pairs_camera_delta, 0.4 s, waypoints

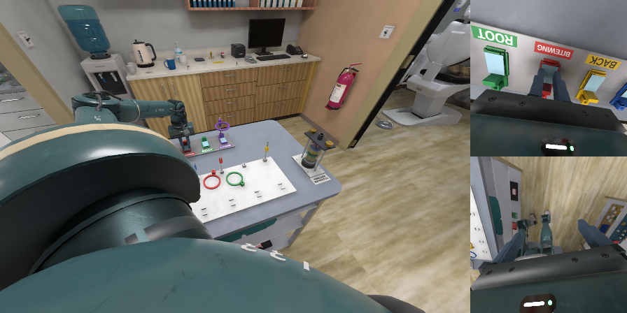R 388 150 113, 0 72 69, 69 50 -52, 110. L -248 -52 794, 0 72 69, -94 23 -24, 19. Base. Head 46 44. Camera 546, 0 -72 -69

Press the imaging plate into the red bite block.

R: position x=-1 y=-2 z=+2 rotation rx=-0.2 ry=+0.0 rz=+0.0 | L: position x=+2 y=+23 z=+13 rotation rx=-2.0 ry=+0.4 rz=+0.3 | base forward=+0 left=+0 turn_left=+0.0
